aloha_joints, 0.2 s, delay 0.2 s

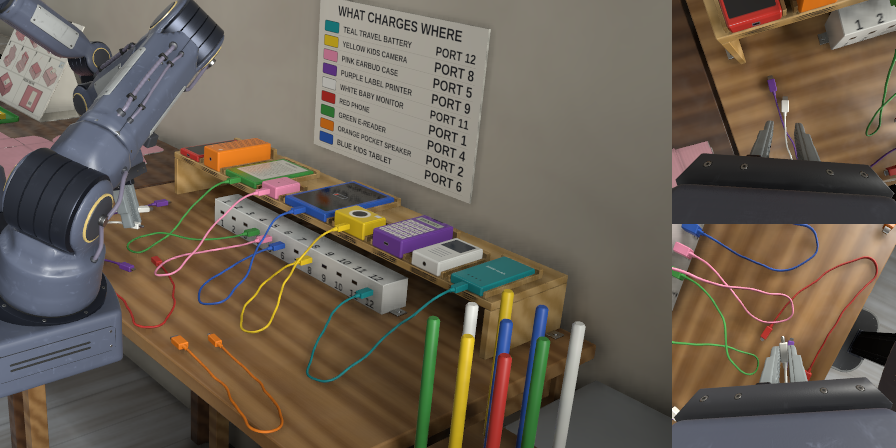R joints -33 69 35 88 -60 75 155, 347 140 97, 13 -23 -96, -87 -49 0, 11. L joints 49 30 27 96 -28 39 -34, 482 413 119, 26 -11 -96, -38 -92 1, 30. Torso joints 539. Base. Camera -403 -1260 696, 62 70 -35, 76 -65 5
[0.856, 0.530, 0.466, 1.678, -0.492, 0.687, -0.585, 0.27, -0.573, 1.197, 0.603, 1.540, -1.050, 1.302, 2.710, 0.10, 0.539, 0.000, 0.000, 0.000]

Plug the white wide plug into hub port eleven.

[0.744, 0.638, 0.339, 1.673, -0.584, 0.578, -0.408, 0.27, -0.555, 1.156, 0.602, 1.619, -1.031, 1.277, 2.767, 0.00, 0.539, 0.000, 0.000, 0.000]
